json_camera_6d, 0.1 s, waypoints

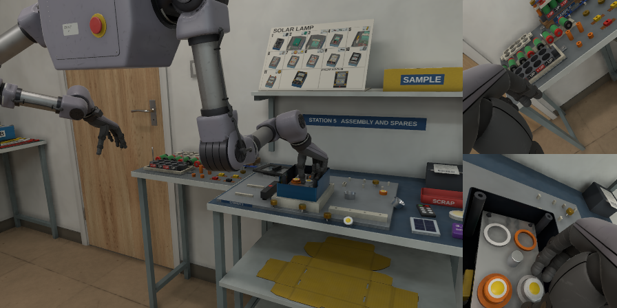R 258 82 1161, -1 97 25, 85 -12 52, 32, tips 15 23 125, 23 70 125, 5 70 125, -11 40 66, -27 38 59. L -452 -21 1314, 3 97 23, -48 22 -85, 96, tips 15 12 123, 26 -105 124, 5 -106 125, -16 -106 122, -40 -102 103. Base. Camera 451, -3 -97 -23
{"right": {"position": [0.258, 0.082, 1.161], "rotation": [-0.532, -0.219, 0.818, 0.847, -0.123, 0.518], "gripper": 0.032, "thumb": [0.015, 0.023, 0.125], "index": [0.023, 0.070, 0.125], "middle": [0.005, 0.070, 0.125], "ring": [-0.011, 0.040, 0.066], "little": [-0.027, 0.038, 0.059]}, "left": {"position": [-0.452, -0.021, 1.314], "rotation": [0.876, 0.086, -0.474, -0.481, 0.220, -0.849], "gripper": 0.096, "thumb": [0.015, 0.012, 0.123], "index": [0.026, -0.105, 0.124], "middle": [0.005, -0.106, 0.125], "ring": [-0.016, -0.106, 0.122], "little": [-0.040, -0.102, 0.103]}, "base": [0.000, 0.000, 0.000]}

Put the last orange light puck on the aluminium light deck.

{"right": {"position": [0.257, 0.053, 1.153], "rotation": [-0.532, -0.219, 0.818, 0.847, -0.132, 0.516], "gripper": 0.036, "thumb": [0.015, 0.021, 0.125], "index": [0.023, 0.073, 0.125], "middle": [0.005, 0.073, 0.125], "ring": [-0.011, 0.040, 0.066], "little": [-0.027, 0.038, 0.059]}, "left": {"position": [-0.452, -0.021, 1.314], "rotation": [0.876, 0.086, -0.474, -0.481, 0.219, -0.849], "gripper": 0.096, "thumb": [0.015, 0.012, 0.123], "index": [0.026, -0.105, 0.124], "middle": [0.005, -0.106, 0.125], "ring": [-0.016, -0.106, 0.122], "little": [-0.040, -0.102, 0.103]}, "base": [0.000, -0.001, -0.001]}
